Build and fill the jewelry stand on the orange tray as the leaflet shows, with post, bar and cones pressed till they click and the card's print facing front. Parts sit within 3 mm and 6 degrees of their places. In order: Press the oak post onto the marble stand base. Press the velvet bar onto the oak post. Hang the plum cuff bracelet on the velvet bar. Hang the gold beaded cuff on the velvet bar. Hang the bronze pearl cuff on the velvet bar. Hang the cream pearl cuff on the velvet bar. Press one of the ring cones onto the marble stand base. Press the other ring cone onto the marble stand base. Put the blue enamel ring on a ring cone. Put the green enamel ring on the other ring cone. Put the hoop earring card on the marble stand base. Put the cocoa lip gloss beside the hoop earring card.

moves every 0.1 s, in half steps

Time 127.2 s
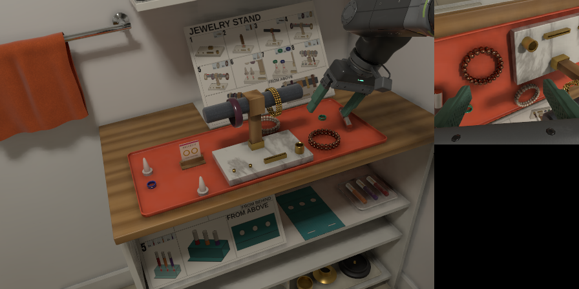C534 R554613442460590519410466472093e586517349

R510526501511498464500
R510526503511500464500
R508526502511500466500
R505528506508500473500
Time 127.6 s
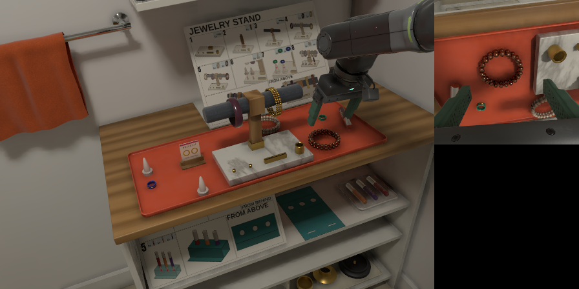C534 R556619443485595526405493470093e583517349

R502530507506500481500
R501520504
hold
hold
R503498499
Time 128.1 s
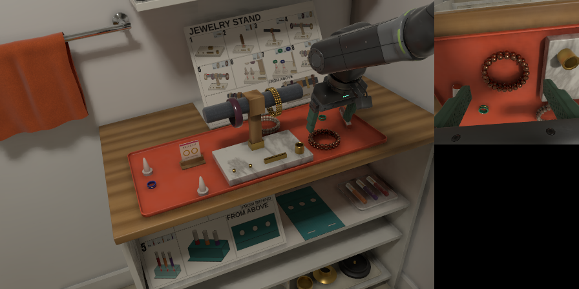C534 R556622444491596528405500470093e580518351

hold
hold
hold
R502500501
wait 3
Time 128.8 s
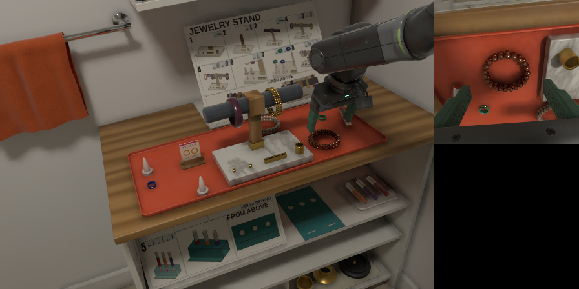C534 R556622444491596528405500470093e580518352

R501520504
R499542510501500498500
R495550515
R496548513
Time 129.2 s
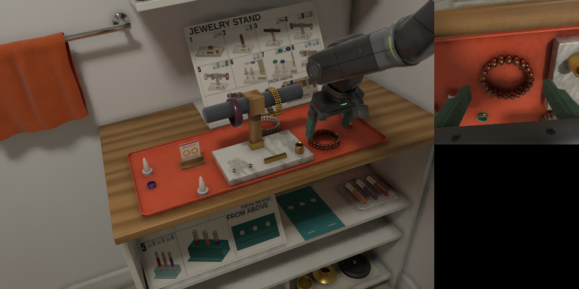C534 R556630447492596528405501470093e578520357

R499540510
R500528508
R499514504
hold
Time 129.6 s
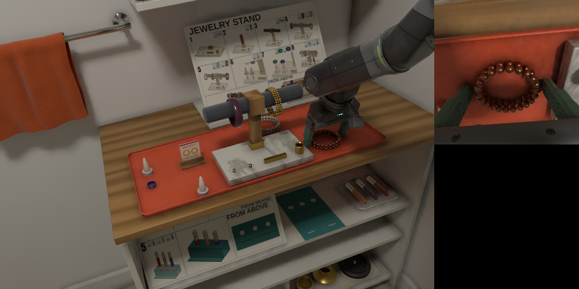C534 R555637449492596528405501470093e575522363

hold
hold
R501498498500500500479
hold
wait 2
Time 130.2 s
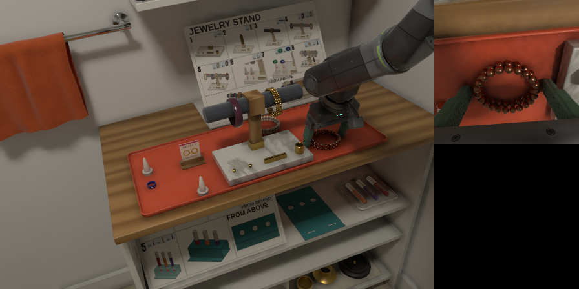C534 R555637449492596528405501470093e575522363

hold
hold
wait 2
R501478496498502508500
R500458492493502515500
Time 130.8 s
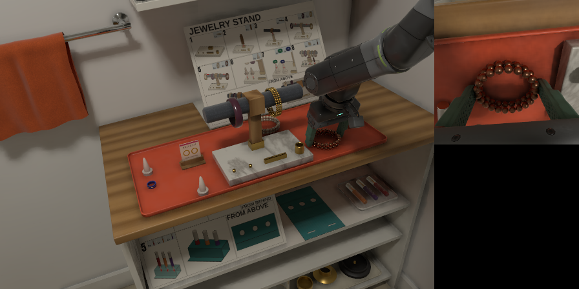C534 R555636448491596528405500470080e576521362

R502456486488502524500
R501462484486504531500
R502466482483504534500
R502466480483504534500
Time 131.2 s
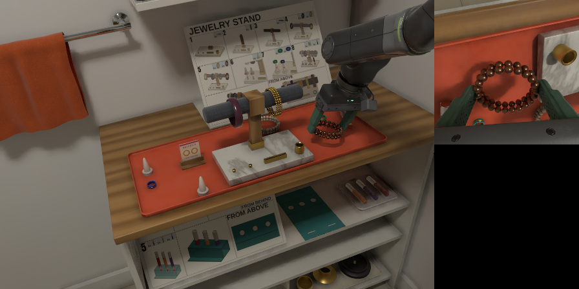C534 R555626445470593518407475474080e582519358

R503466478483504533500
R503464478483504533500
R504464480483504534500
R503464482483504534500
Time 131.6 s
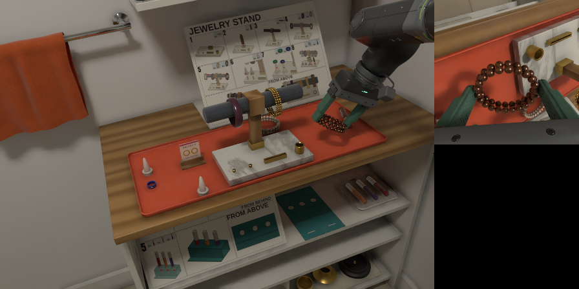C534 R556619441447584509416449482080e587519357

R503464484483506534500
R502462488483506533500
R496462499483504533500
R491464510485504535500
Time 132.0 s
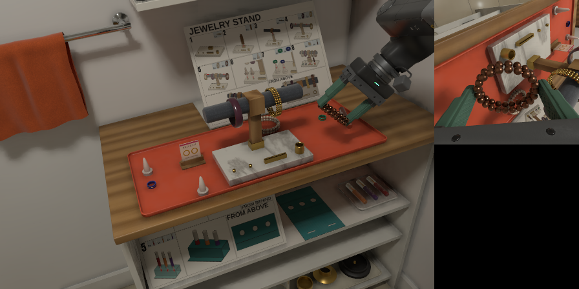C534 R556610439427569502431428493080e590519359

R485472520485504535500
R483478526483504533500
R482484530483504533500
R482486530485506535500
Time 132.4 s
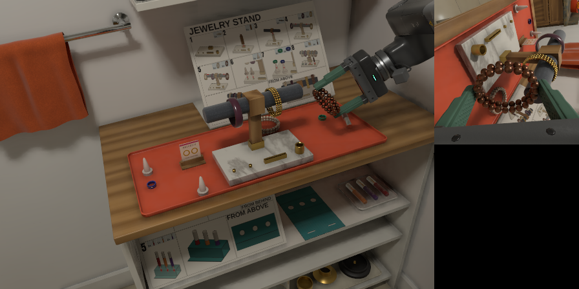C534 R553606444414551498449414503080e593523370

R482488530485506535500
R481488528483504534500
R480488529483504533500
R481488528486506531500
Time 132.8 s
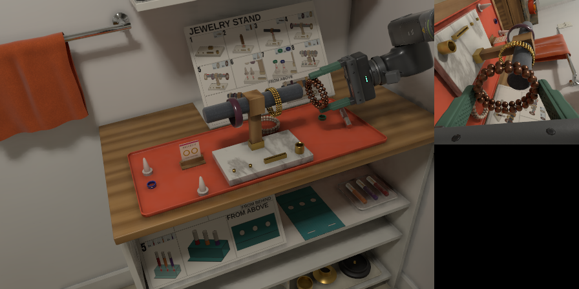C534 R548603451403526497474405516080e595529382

R478490518488504526500
R477492507492502518500
R483494501497502510500
R492498500499502504500
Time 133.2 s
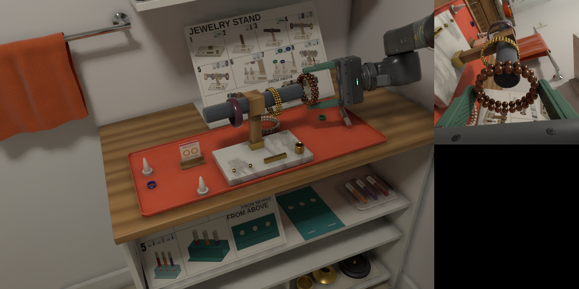C534 R543601455400508498491403524080e595532387

R498498499499500502500
R501500498
hold
hold
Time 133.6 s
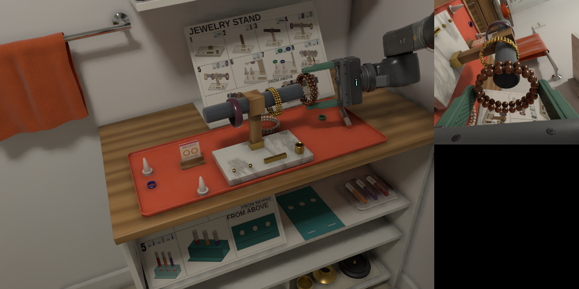C534 R543602455400507498492403525080e595532387

hold
hold
R499498497
hold
R499498497
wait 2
R480500491
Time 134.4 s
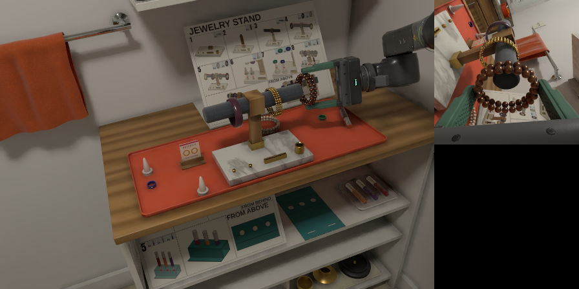C534 R543601455400508498492403524080e595532387

R457500484
R450502480
R457504482
R472508489
